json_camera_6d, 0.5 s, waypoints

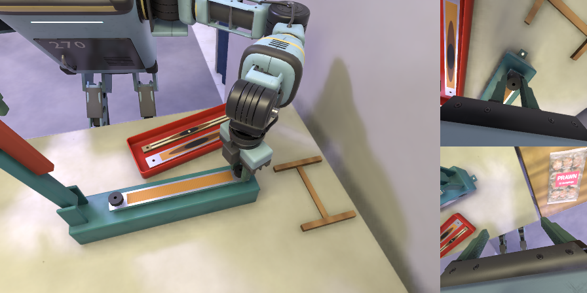R -473 -71 525, -4 61 79, -100 4 -8, 110. L 46 54 635, -3 60 80, 57 66 -48, 28. Base. Camera 636, 4 -61 -79
{"right": {"position": [-0.473, -0.071, 0.525], "rotation": [0.079, 0.794, -0.603, -0.996, 0.037, -0.081], "gripper": 0.110}, "left": {"position": [0.046, 0.054, 0.635], "rotation": [0.819, -0.442, 0.367, 0.573, 0.664, -0.479], "gripper": 0.028}, "base": [0.000, 0.000, 0.000]}

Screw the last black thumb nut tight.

{"right": {"position": [-0.473, -0.070, 0.525], "rotation": [0.079, 0.794, -0.603, -0.996, 0.037, -0.081], "gripper": 0.110}, "left": {"position": [0.046, 0.054, 0.635], "rotation": [0.888, 0.384, -0.253, -0.459, 0.699, -0.549], "gripper": 0.000}, "base": [0.000, 0.000, 0.000]}
